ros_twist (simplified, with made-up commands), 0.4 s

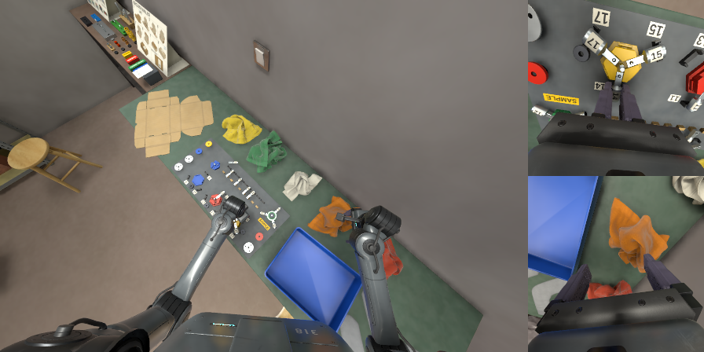R 300 -330 203, 0 0 -100, 100 0 0, 94. L 344 126 44, 0 0 -100, 67 74 0, 18. Base. Camera 216 4 928, 36 2 -93, 7 -100 0

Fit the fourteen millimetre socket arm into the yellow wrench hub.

right_twist: {linear: {x: 0.000, y: 0.000, z: 0.000}, angular: {x: 0.00, y: 0.00, z: 0.00}}
right_gripper: {position: 0.094}
left_twist: {linear: {x: 0.001, y: 0.000, z: -0.007}, angular: {x: 0.00, y: 0.00, z: 0.00}}
left_gripper: {position: 0.000}
cmd_vel: {linear: {x: 0.000, y: 0.000}, angular: {z: 0.000}}
